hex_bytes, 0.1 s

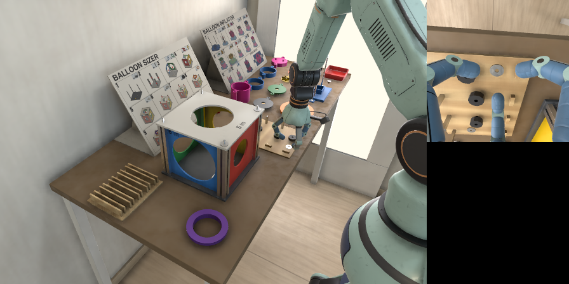R 268 656 868, 0 100 0, -84 0 -54, 48, tips 0 -32 132, 28 16 133, -27 16 133. Base. Camera 690, 0 60 80, 100 0 0

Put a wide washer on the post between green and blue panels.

8027FD7FC8048007EBA9E800800800800800800800800800800800800
